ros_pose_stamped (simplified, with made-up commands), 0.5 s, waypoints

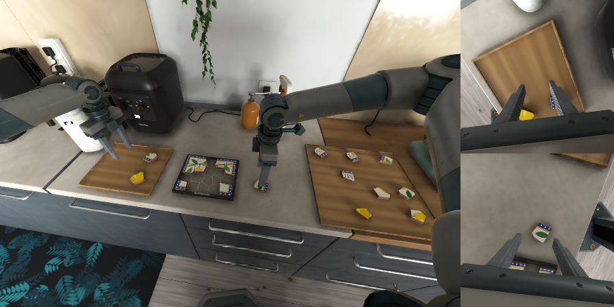R 515 -160 71, 0 0 -100, -98 17 0, 75. L 683 372 72, 0 0 -100, 86 -51 0, 56. Base. Head -6 46. Camera 137 -7 585, 69 -7 -72, -10 -99 0
right_pose: {position: {x: 0.5153, y: -0.1605, z: 0.0712}, orientation: {x: 0.642, y: -0.766, z: 0.002, w: 0.000}}
right_gripper: {position: 0.0746}
left_pose: {position: {x: 0.6830, y: 0.3718, z: 0.0722}, orientation: {x: 0.869, y: 0.495, z: 0.001, w: 0.001}}
left_gripper: {position: 0.0564}
base: {forward: 0.0000, left: 0.0000, turn_left: 0.000}
head: {pan: -0.104, tilt: 0.803}

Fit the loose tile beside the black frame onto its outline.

right_pose: {position: {x: 0.5088, y: -0.1625, z: 0.0696}, orientation: {x: 0.862, y: -0.508, z: 0.001, w: 0.000}}
right_gripper: {position: 0.0636}
left_pose: {position: {x: 0.6829, y: 0.3719, z: 0.0724}, orientation: {x: 0.869, y: 0.495, z: 0.001, w: 0.001}}
base: {forward: 0.0000, left: 0.0001, turn_left: 0.000}
head: {pan: -0.101, tilt: 0.803}
